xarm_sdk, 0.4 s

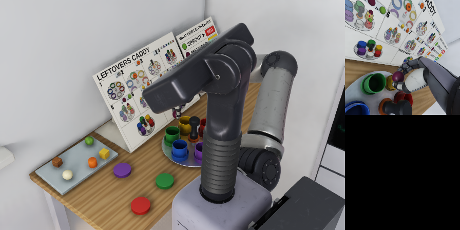R 512 -348 120, 1 1 -100, 83 -56 0, 24, tips 13 20 104, 20 58 105, 4 57 105, -8 36 47. Base. Camera -259 413 950, 57 -55 -61, -69 -72 0
arm.set_servo_cartesian([512.3, -348.2, 119.5, 179.8, -0.6, 55.9])
arm.set_gripper_position(257)
arm.move_thumb(12.8, 20.2, 104.2)
arm.move_index(20.2, 57.6, 105.4)
arm.move_middle(4.4, 56.8, 105.2)
arm.move_ring(-8.4, 36.1, 46.7)
base.move(0.0, 0.0, 0.0)

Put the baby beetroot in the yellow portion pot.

arm.set_servo_cartesian([514.9, -397.9, 75.2, 180.1, -0.1, 51.8])
arm.set_gripper_position(96)
arm.move_thumb(14.8, 45.2, 95.2)
arm.move_index(18.2, 43.6, 100.4)
arm.move_middle(4.4, 43.8, 99.2)
arm.move_ring(-8.4, 36.1, 46.6)
